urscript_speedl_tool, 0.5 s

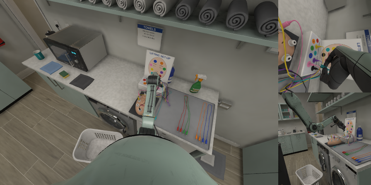R 170 729 657, 62 75 22, -39 6 92, 0, tips 23 45 128, 24 68 131, 8 54 76, -13 52 68. Base. Camera 911, 0 80 61, 100 0 0

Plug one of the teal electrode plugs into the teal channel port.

speedl(in_tool([-0.020, 0.139, 0.046, 0.15, -0.28, 0.29]), a=5)
rq_move(255)
set_thumb([0.000, 0.000, 0.000])
set_index([0.000, 0.000, 0.000])
set_middle([0.000, 0.000, 0.000])
set_ring([0.000, 0.000, 0.000])
set_base([0.000, 0.000, 0.000])
